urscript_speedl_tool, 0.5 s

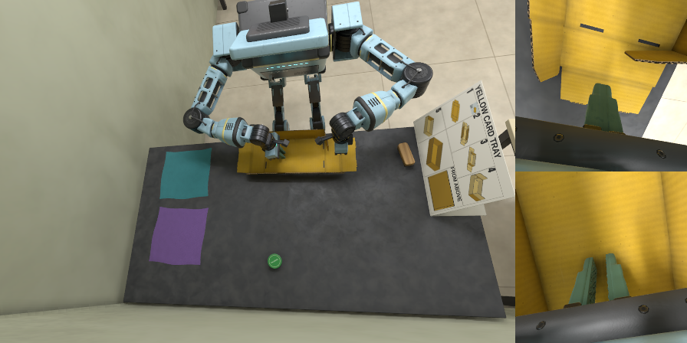R -145 1218 556, 32 95 -2, -5 -1 -100, 14. L 103 1152 523, 0 100 0, 6 0 100, 0. Base. Camera 2036, -20 91 36, 98 21 0

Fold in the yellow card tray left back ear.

speedl(in_tool([0.000, 0.000, 0.000, 0.00, 0.00, 0.00]), a=5) # right
rq_move(222) # right
speedl(in_tool([0.003, -0.142, -0.009, 0.00, 0.00, 0.00]), a=5) # left
rq_move(255) # left
set_base([0.000, 0.000, 0.000])
